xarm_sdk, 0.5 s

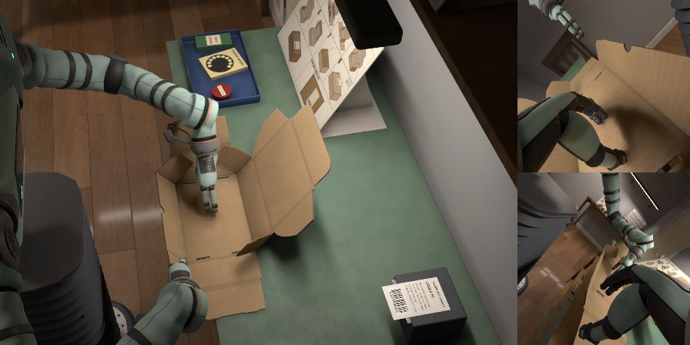R 380 -235 888, 2 20 -98, 9 98 20, 58, tips 12 4 104, 18 74 105, 3 74 105. L 469 49 814, 0 0 -100, -3 100 0, 51, tips 12 -7 104, 17 -70 105, 3 -71 105. Base. Camera 399 -1007 2095, 12 65 -75, 98 -19 -1
right.set_servo_cartesian([379.7, -234.5, 888.3, 168.3, 0.2, 174.7])
right.set_gripper_position(607)
right.move_thumb(12.4, 4.2, 104.3)
right.move_index(17.6, 74.3, 105.4)
right.move_middle(3.5, 74.3, 105.5)
left.set_servo_cartesian([468.8, 48.6, 814.3, -179.9, 0.2, -178.2])
left.set_gripper_position(538)
left.move_thumb(11.9, -6.6, 104.1)
left.move_index(16.9, -69.8, 104.7)
left.move_middle(3.2, -70.7, 104.6)
base.move(0.0, 0.0, 0.0)

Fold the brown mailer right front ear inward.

right.set_servo_cartesian([348.8, -213.1, 868.7, 168.3, 0.1, 175.2])
right.set_gripper_position(610)
right.move_thumb(12.6, 3.4, 104.1)
right.move_index(17.6, 74.1, 105.5)
right.move_middle(3.5, 74.1, 105.5)
left.set_servo_cartesian([468.4, 49.2, 806.0, -180.0, 0.0, -178.3])
left.set_gripper_position(553)
left.move_thumb(12.6, -7.0, 104.4)
left.move_index(18.1, -71.6, 105.2)
left.move_middle(3.1, -71.9, 105.5)
base.move(-0.1, 0.1, 0.0)
